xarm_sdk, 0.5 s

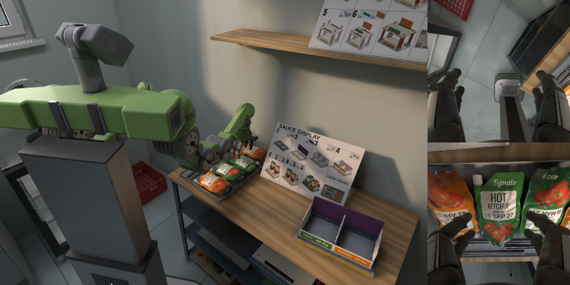R 638 -333 92, 3 6 -100, -87 50 0, 93, tips 18 -55 147, 18 55 146, -18 55 146, -18 -54 147. L 612 172 186, 0 0 -100, 0 -100 0, 126, tips 18 74 147, 18 -74 147, -18 -74 147, -18 74 147. Base. Camera -556 -487 931, 81 21 -54, 22 -97 -5
right.set_servo_cartesian([638.2, -332.6, 92.0, -180.0, 3.9, -119.9])
right.set_gripper_position(627)
right.move_thumb(18.2, -54.5, 147.1)
right.move_index(18.4, 54.6, 146.4)
right.move_middle(-18.4, 55.3, 146.2)
right.move_ring(-18.4, -54.4, 146.8)
left.set_servo_cartesian([612.2, 172.5, 185.5, -180.0, 0.1, 0.0])
left.set_gripper_position(850)
left.move_thumb(18.4, 74.0, 146.6)
left.move_index(18.4, -74.1, 146.5)
left.move_middle(-18.4, -74.1, 146.5)
left.move_ring(-18.4, 74.1, 146.5)
base.move(0.0, 0.0, 0.0)

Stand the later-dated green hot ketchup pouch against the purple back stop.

right.set_servo_cartesian([638.1, -332.7, 41.5, -179.9, 4.2, -122.1])
right.set_gripper_position(632)
right.move_thumb(18.2, -54.7, 147.0)
right.move_ring(-18.4, -54.7, 146.8)
left.set_servo_cartesian([612.1, 172.4, 185.7, -180.0, 0.1, 0.0])
